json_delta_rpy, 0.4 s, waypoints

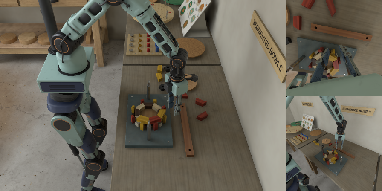R 501 -150 120, 0 0 -100, 45 -89 0, 41. Base. Camera 367 -1033 1042, -1 72 -69, 100 0 0

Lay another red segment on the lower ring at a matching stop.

{"arm": {"position": {"x": 154.0, "y": 47.7, "z": -34.7}, "rotation": {"roll": 0.1, "pitch": -0.5, "yaw": 8.2}}, "base": {"forward": -0.2, "left": 0.0, "turn_left": 0.0}}
